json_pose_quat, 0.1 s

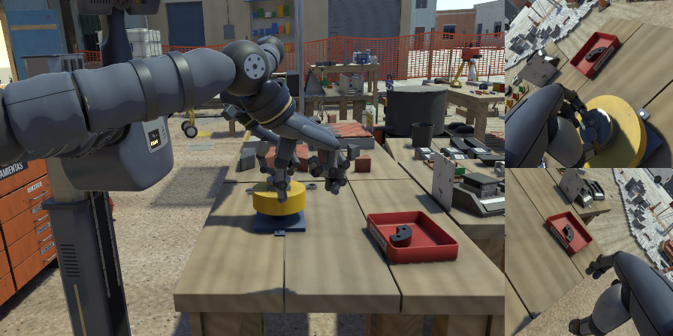R 494 -302 194, 0 0 -100, 87 50 0, 74, tips 15 3 125, 23 91 125, 7 92 125, -10 40 66, -21 39 60. L 419 0 115, 0 0 -100, -99 13 0, 4, tips 18 -32 106, 18 -60 108, 7 -43 70, -10 -41 62, -21 -40 56. Base. Camera 508 -911 415, -16 94 -29, 99 15 -5
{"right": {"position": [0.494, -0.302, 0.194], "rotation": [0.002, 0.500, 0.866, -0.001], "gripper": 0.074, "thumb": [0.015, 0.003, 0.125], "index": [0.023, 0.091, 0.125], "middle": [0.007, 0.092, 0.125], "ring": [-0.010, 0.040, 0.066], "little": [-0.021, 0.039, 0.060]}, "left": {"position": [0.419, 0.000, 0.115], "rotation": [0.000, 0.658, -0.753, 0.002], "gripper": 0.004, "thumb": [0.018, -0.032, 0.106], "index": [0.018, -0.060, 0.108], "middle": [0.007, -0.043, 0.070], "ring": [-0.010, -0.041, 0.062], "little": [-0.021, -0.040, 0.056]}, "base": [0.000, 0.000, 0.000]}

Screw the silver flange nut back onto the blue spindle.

{"right": {"ring": [-0.010, 0.040, 0.065]}, "left": {"rotation": [0.001, 0.547, -0.837, 0.002], "gripper": 0.001, "thumb": [0.018, -0.038, 0.103], "index": [0.019, -0.053, 0.105], "middle": [0.007, -0.043, 0.068], "ring": [-0.010, -0.042, 0.060], "little": [-0.021, -0.040, 0.055]}, "base": [0.000, 0.000, -0.001]}
